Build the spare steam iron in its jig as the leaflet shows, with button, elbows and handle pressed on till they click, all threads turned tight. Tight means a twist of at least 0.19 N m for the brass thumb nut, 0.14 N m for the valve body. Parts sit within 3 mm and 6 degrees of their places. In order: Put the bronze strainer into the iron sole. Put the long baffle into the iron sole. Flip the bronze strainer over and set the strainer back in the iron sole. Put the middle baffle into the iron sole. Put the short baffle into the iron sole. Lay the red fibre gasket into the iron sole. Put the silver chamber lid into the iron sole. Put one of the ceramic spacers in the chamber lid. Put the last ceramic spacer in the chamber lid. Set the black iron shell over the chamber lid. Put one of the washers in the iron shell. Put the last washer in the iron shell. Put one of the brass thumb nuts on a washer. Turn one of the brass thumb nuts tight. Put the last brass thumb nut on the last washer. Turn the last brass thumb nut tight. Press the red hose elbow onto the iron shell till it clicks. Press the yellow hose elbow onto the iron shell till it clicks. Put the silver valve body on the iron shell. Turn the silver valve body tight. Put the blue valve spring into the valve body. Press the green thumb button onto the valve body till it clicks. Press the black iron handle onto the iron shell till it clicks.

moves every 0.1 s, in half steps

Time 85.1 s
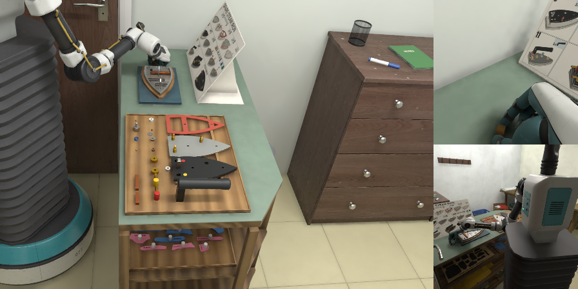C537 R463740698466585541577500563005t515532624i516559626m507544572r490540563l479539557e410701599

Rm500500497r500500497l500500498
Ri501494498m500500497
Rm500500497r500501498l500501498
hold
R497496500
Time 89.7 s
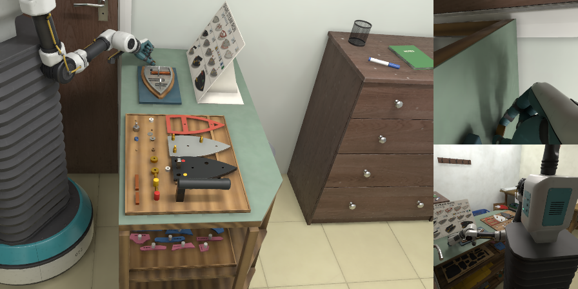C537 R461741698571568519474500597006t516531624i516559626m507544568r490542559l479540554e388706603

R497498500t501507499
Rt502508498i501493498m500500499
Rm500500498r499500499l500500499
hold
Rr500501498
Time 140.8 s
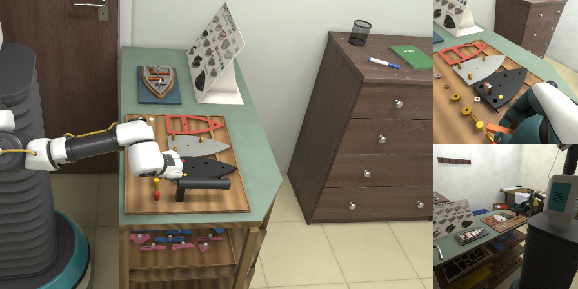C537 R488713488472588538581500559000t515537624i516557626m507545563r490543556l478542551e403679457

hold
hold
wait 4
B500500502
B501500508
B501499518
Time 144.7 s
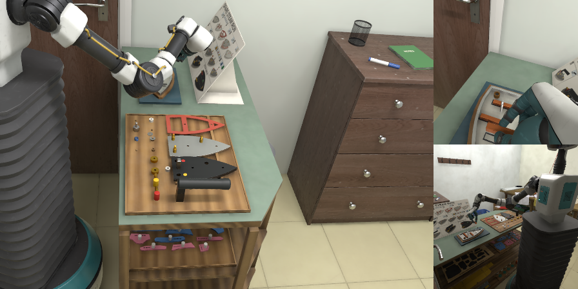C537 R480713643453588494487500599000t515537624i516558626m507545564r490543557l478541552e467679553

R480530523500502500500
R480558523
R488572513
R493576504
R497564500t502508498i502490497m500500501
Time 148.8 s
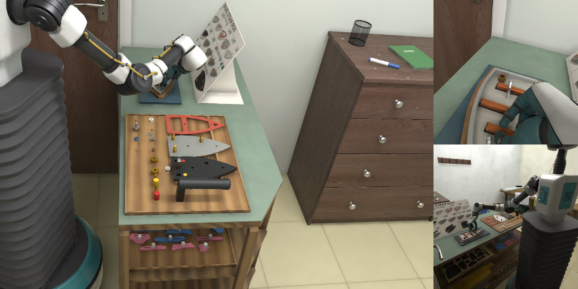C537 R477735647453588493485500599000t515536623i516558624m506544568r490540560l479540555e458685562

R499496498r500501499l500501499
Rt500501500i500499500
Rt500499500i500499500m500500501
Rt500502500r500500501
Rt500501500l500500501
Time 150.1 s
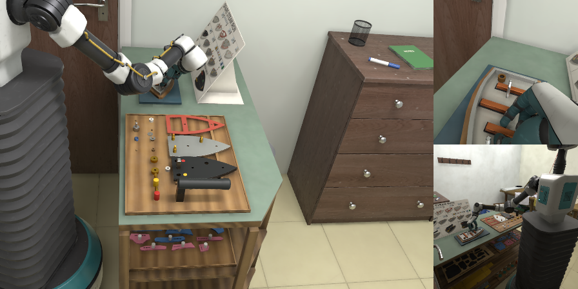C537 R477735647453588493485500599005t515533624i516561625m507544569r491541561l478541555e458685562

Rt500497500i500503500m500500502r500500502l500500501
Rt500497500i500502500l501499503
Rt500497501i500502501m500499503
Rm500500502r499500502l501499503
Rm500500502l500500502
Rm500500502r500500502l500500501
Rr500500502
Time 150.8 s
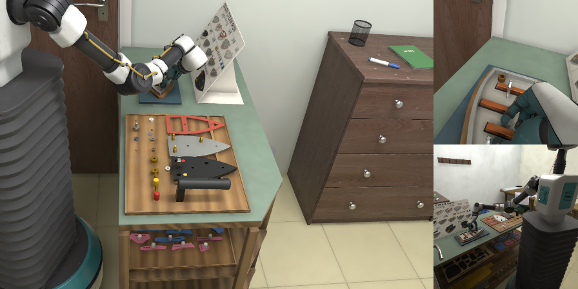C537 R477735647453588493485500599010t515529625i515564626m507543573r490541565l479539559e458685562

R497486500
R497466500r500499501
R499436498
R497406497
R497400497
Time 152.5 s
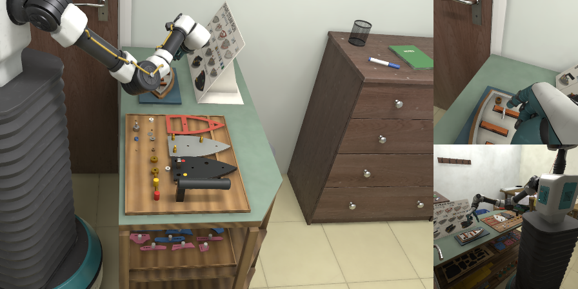C537 R477713647453588493485500599061t515495625i515600625m507543574r490540566l479539559e464680558

hold
hold
Ri500501500
hold
hold
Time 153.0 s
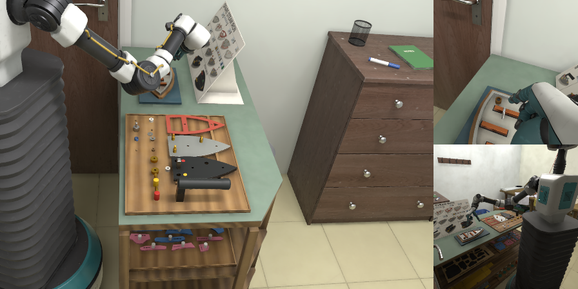C537 R477713647453588493485500599071t515488623i515605624m507543574r490540566l479539559e464680558

R502496487500490497500t500515501i500489502
R509496471503480495500t500516500i500488501
R518494450507464489500t500513498i500489500
R524496432508450485500t500509493i500494498
R529494423510442484500t501511485i500491487
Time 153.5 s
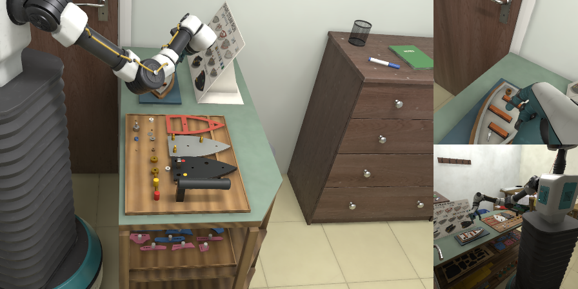C537 R482713636464592486459498591043t515508620i515589625m507543574r490540566l479539559e468677556

R529494420510440484500t501509485i501488482
R529496420510440484500t501510490i501490485
R528496418510440484500t501510496i501490494
R528496418511440488500t500502499i500498498
R529494417512440490500t500502499i501496499m500501499r500501499l500500499
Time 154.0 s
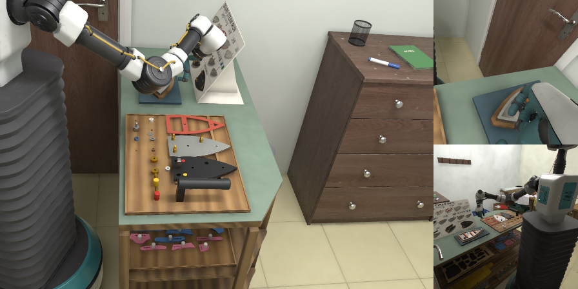C537 R490713616485597482419498558023t517521607i516574607m507543574r490540566l479539559e474671549

R531496419516442491500t500501500i501496500m500501501r500501500l500500501
R531496416518440493500
R531496416517440496500t500502500r500500501
R529496417517440496500i500498499m500500499r500499500l500500499
R529498420517442496500t500505498i500495498m500500497r500500497l500500498
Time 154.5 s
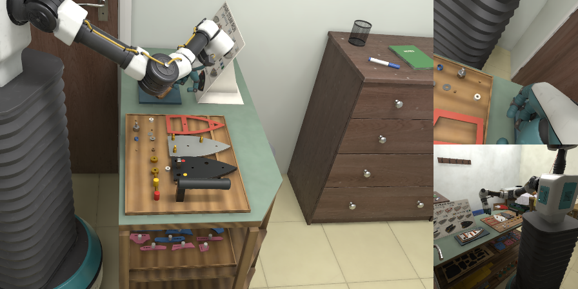C537 R499713596497600492401498511017t517524606i517568607m507544574r490540566l478539559e479663537

R527502424517446496500t500500499i500499500m499500500r500500499l501500500
R520508446512462498500t501500500i500502501r500500501
R511510467507476499500t500499501l500500501
R504508486t500500501
hold
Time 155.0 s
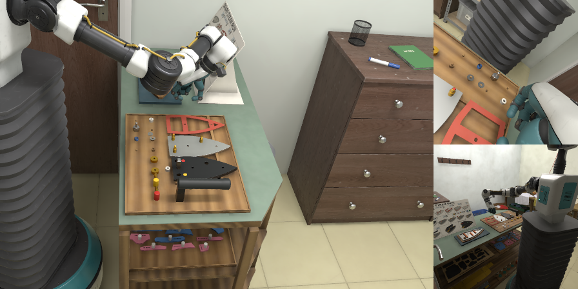C537 R503715586500600500401500486017t517525606i517569608m506544574r490540566l478539560e481657530

hold
hold
hold
R496520501500498500500
R496546501
R494576502502498499500
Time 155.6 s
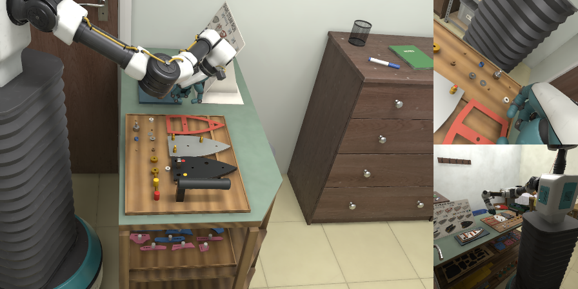C537 R503719586499600500401499485017t517525607i517569608m506544574r490540566l478539560e480661532

R497592503
R497588503
R498566501
R497540500
R496520498
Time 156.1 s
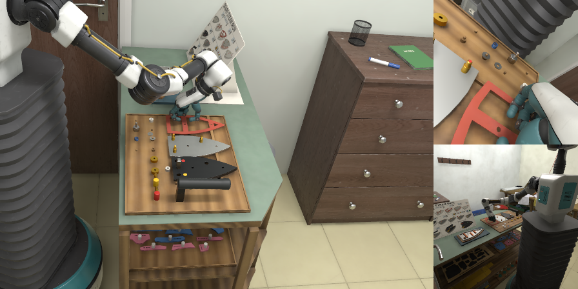C537 R503738587500600500401500485017t517525607i517569608m506544574r490540566l478539560e472674539

R499510498
R499504498
R497500500
hold
hold
R498500501
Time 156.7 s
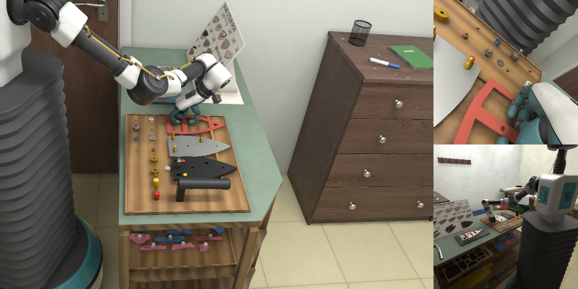C537 R503740586500600500401500485017t517525607i517569608m506544574r490540566l478539560e472675540

R498504501
R498504501
hold
hold
hold
Rt500505500i500495500
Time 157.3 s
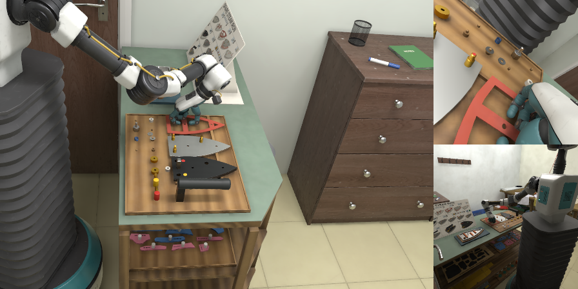C537 R503742587500600500401500485017t517525607i517569608m506544574r490540566l478539560e471675541

hold
Ri500495500
Ri501495500
Ri501495500
Rt501502500i501495500
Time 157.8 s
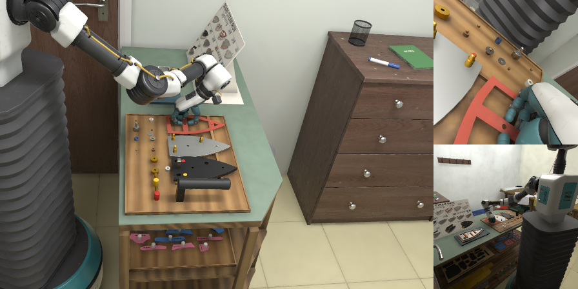C537 R503742587500600500401500485008t517530607i518561608m506544574r490540566l478539560e471675541

Rt500503500i500495500
Ri499500500
Rt500501499i500498499m500500499r500500499
Rt501502498i501496498m501500497r500500497l501500497
hold
Rt501504499i501495498m500500497r500500497
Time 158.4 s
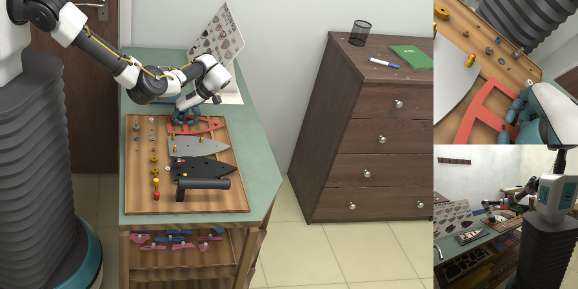C537 R503741587500600500401500485005t518532606i518560608m507544571r490540563l479539557e471675541

Rt500503499m500500497r500500497l500500498
Rm500500497r500500497l500500498
Rm500500497l500500498
hold
R497492500m500500498r500501498l500501498
R496486498
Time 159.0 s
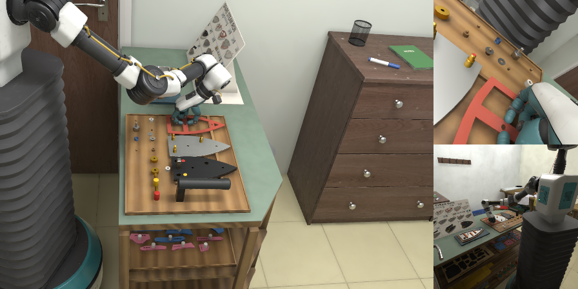C537 R503741587500600500401500485005t518532607i518560608m506544567r490540560l479540554e471675541

R497480500
R497476500
R497464500
R497448500
R499420498
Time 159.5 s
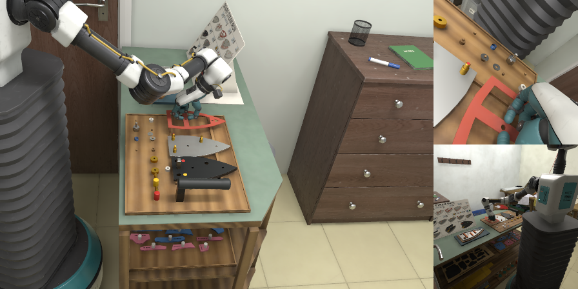C537 R503734587500600500401500485005t518532607i518559608m506544566r490541559l478540553e474671537

R497396500498500501500
R497384503498502501500
R492392512498508501500
R483420536500522500500
R472450563500538500500
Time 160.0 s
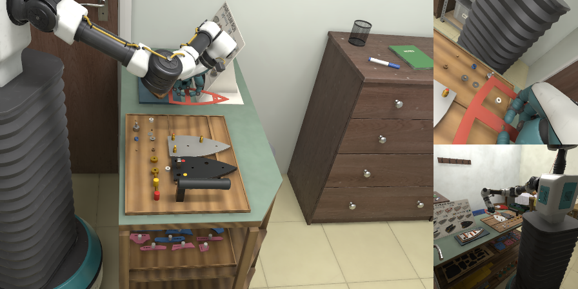C537 R502710590501600499400500491005t518532607i518559608m506544566r490541559l478540553e482656531

R463476586501550502500
R458490599501558502500
R456498603500560500500
R455498604500562500500
R455498604502562499500
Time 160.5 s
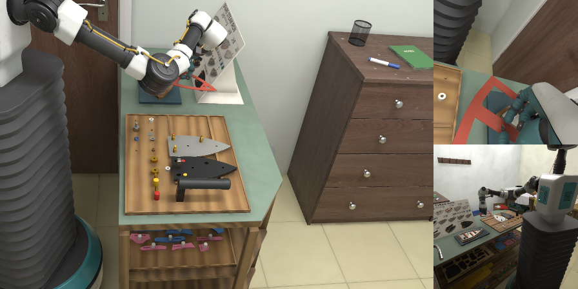C537 R493708613499600499408500538005t518532607i518559608m506544566r490541559l478540553e478664539

R455498604502562499500
R455498604502562499500
R456498606502562499500
R456500606500562497500
R456498606500562497500
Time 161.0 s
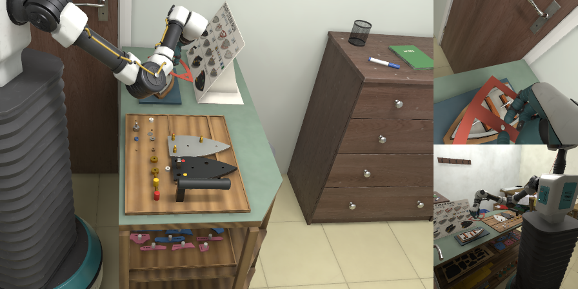C537 R482708639499600499440500580005t518532607i518559608m506544566r490541559l478540553e467678552

R455498604502562499500
R457502600502560499500
R462520582500550497500
R471538562499538498500
R483548533500522497500
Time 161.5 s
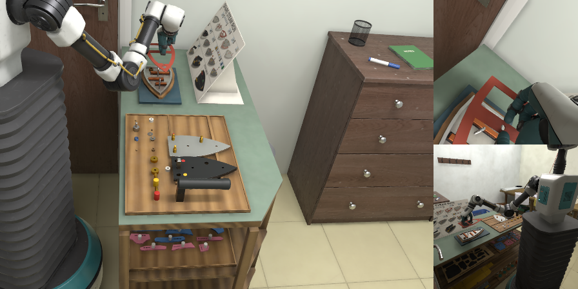C537 R474710661499600500478500598005t518532607i518559608m506544566r490541559l478540553e447689572

R495544512500510497500
R499528498
hold
hold
hold
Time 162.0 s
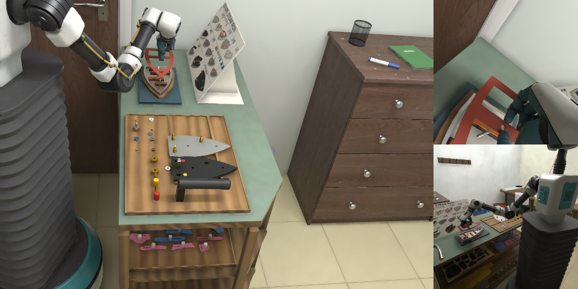C537 R473718663500600500485500599005t518532607i518559608m506544566r490541559l478540553e443691573

hold
R496510501497500497500
R496526501493500495500
R494534502493500495500
R496532501
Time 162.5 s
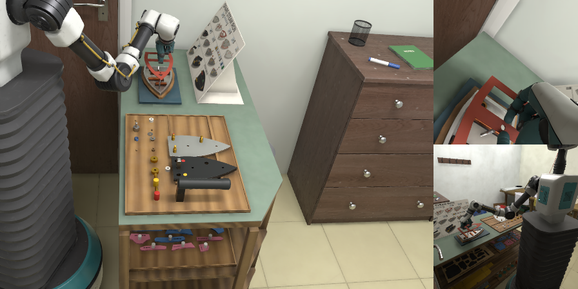C537 R472722664502600496485504599005t518532607i518559608m506544566r490541559l478540553e441691574

R497522500499500498500
R499512498
hold
hold
hold
R497498497
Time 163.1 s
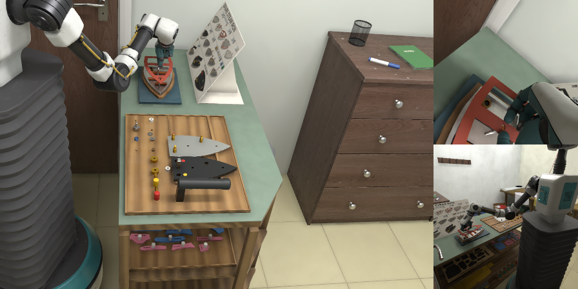C537 R472726664502600496485505599005t518532607i518559608m506544566r490541559l478540553e440692574

R499500496498496501500
R499502496500494503500t499503498r499501500
R499504498
R499506498500500500500
R499504498
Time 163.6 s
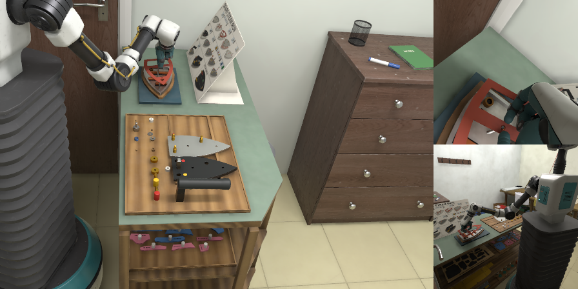C537 R473728664501600495483505598005t517532607i518560608m506544566r490542559l478540553e440691574

R497500500500504500500
R497498500502504499500
R496498498502504499500t500504498i501494497m500501498r500501499l500501499
R497496497500504500500
R499498498500504500500m500501498r500501498l500501498
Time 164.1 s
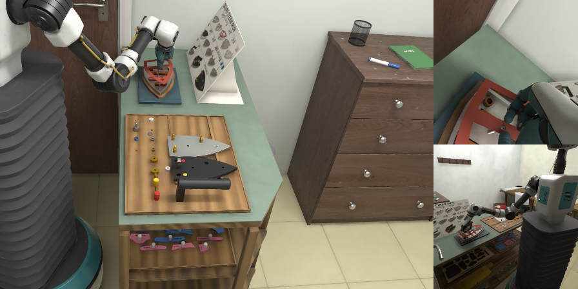C537 R472728664501600495486505599005t516532607i519560609m506545564r490542558l478541552e440692574

R499498498500504500500
R499498498500504500500
hold
R497498500500498500500
R497502500502494499500
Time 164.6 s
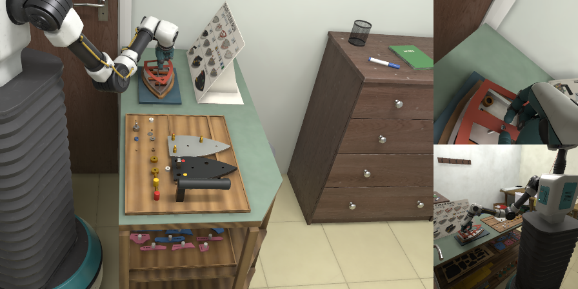C537 R472729664501600495487505599005t516532607i519560609m506545564r490543556l478542551e439692574

R497502500502494499500
R497500497
hold
hold
R499496498500502500500
R499494498501506502500
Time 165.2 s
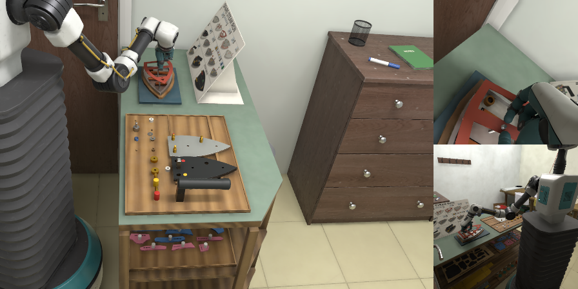C537 R473729664502600495486505599005t516533606i518560609m506545564r490543556l478542551e439692574

R499494498501508502500
hold
R497496497500500500500
R497498497500496500500
R499498498500494500500
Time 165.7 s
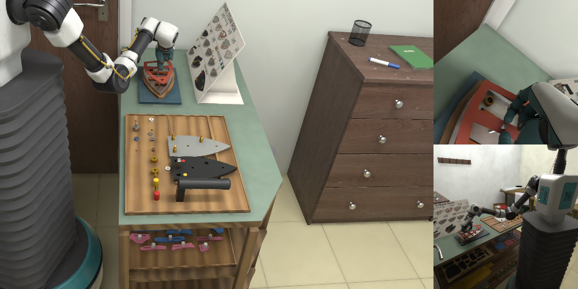C537 R472729663501600496488504599005t516533606i518560609m506545564r490543556l478542551e439692573

R497498500500494500500
R497498500500494500500
R497498500500494500500t502503498i501493496m500500499r500501499
R499496498500494500500
R499496498502494499500
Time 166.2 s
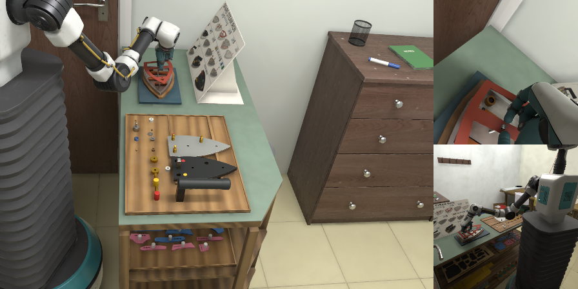C537 R472729664501600495482505598005t517532606i518560609m506545563r490543556l478542551e440692574

hold
R496498498500498500500
R496498498500502500500
R497498500500506500500
R499498498500508500500
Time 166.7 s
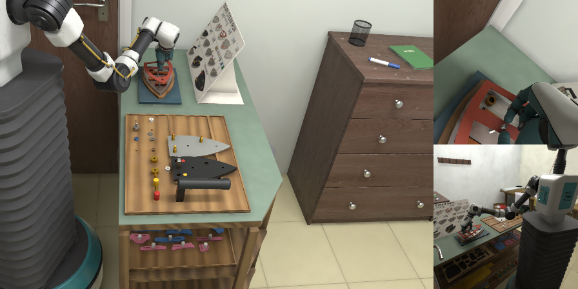C537 R472730664501600495483505599005t517532606i518560609m506545563r490543556l478542551e440692574

R499496498500506500500
hold
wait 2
R497494500502498499500
R496492501502492499500
R494492502502492499500
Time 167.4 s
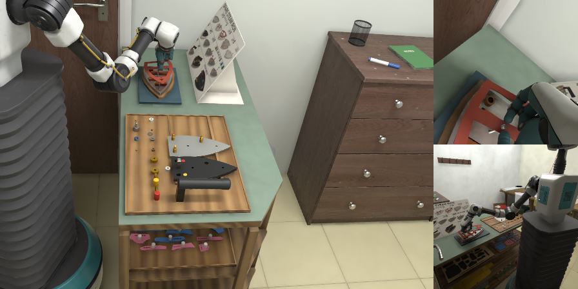C537 R472729664501600496483504599005t517532606i518560609m506545563r490543556l478542551e440692574

hold
hold
R497496500500502500500t500503499i501493495
R497498500500504500500
R497498500500506500500
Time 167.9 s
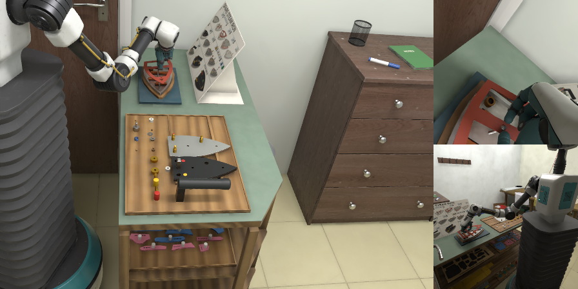C537 R472729664502600496483505598006t517532607i518560609m506545563r490543556l478542551e440692574

R499498498502506499500
R499498498502506499500
R499498498500506500500
R497498500500506500500
R497498500500506500500t501502499i501494496
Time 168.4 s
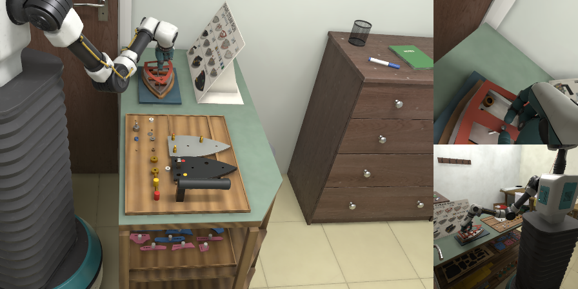C537 R472729664502600496488505599006t517532607i518560609m506545563r490543556l478542551e439692574

Rm500500501r500499501l501500501
R497498500500498500500
R497498500502492499500m500499502r500499502l501499502
R497496500502490499500
hold
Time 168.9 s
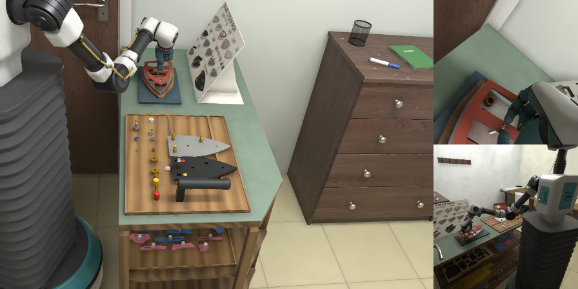C537 R472730664502600496485504599005t518532607i518559608m506544565r490542558l479541553e439692574

hold
hold
R499498498
R500504497500500503500
R500508497
R499510498500502500500
